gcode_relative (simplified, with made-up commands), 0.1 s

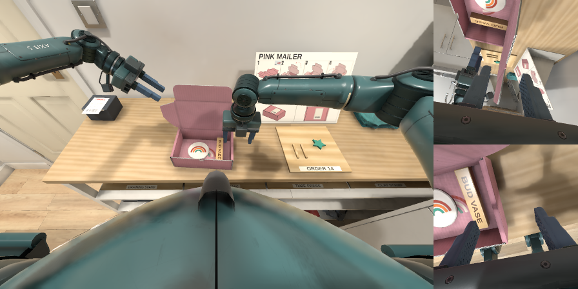R 456 -75 938, 8 -1 -100, -6 -100 0, 76. L 559 193 1059, -5 -76 -65, 100 -7 0, 40. Base. Head 0 53. Camera 104 0 1373, 61 0 -80, 0 -100 0

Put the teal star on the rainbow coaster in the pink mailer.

T1 G91 G1 X1.4 Y-26.2 Z-1.6 A0.2 B0.0 C-0.2 S75.6
